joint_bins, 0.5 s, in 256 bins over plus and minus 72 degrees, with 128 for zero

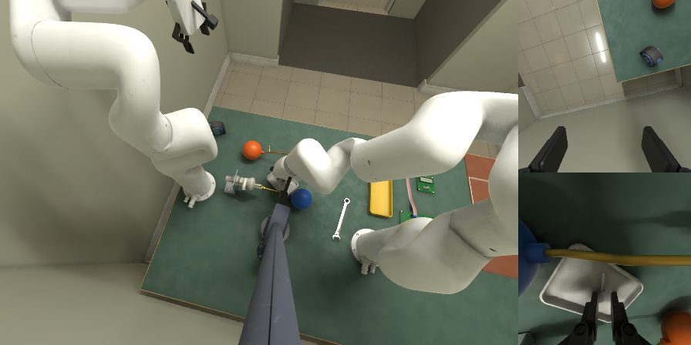R joints 58 5 10 155 -2 9 -117, 200 37 36, 7 19 -98, -13 97 18, 16. L joints -42 -10 21 117 8 71 -123, 477 463 289, 5 -7 -100, -99 14 -6, 89. Camera -106 20 783, 36 13 -93, 34 -94 0

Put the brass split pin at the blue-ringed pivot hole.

114 156 125 56 145 217 92 46 128 128 128 128 128 128 128 255
